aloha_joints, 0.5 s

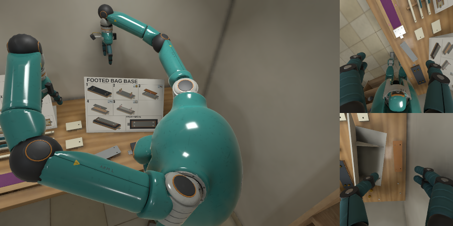R joints 92 87 -61 65 -84 107 -118, 478 -534 1117, 1 -1 -100, 50 -87 1, 78, tips 0 -48 146, 12 47 147, -12 47 147. L joints 119 37 -66 70 -73 108 -26, 486 25 1182, 0 0 -100, 0 -100 0, 126, tips 0 75 145, 12 -74 147, -12 -74 147. Torso joints 470. Base. Camera 91 491 1700, 0 -75 -66, -98 -12 14
[2.080, 0.640, -1.154, 1.227, -1.283, 1.892, -0.451, 1.00, 0.000, 0.075, 0.145, 0.012, -0.074, 0.147, -0.012, -0.074, 0.147, 1.611, 1.519, -1.069, 1.139, -1.472, 1.872, -2.064, 0.62, 0.000, -0.048, 0.146, 0.012, 0.047, 0.147, -0.012, 0.047, 0.147, 0.470, 0.000, 0.000, 0.000]

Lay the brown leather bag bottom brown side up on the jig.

[2.080, 0.640, -1.154, 1.227, -1.282, 1.892, -0.451, 1.00, 0.000, 0.075, 0.145, 0.012, -0.074, 0.147, -0.012, -0.074, 0.147, 1.484, 1.546, -1.076, 1.220, -1.441, 1.742, -2.041, 0.62, 0.000, -0.048, 0.146, 0.012, 0.047, 0.147, -0.012, 0.047, 0.147, 0.470, 0.000, 0.000, 0.000]
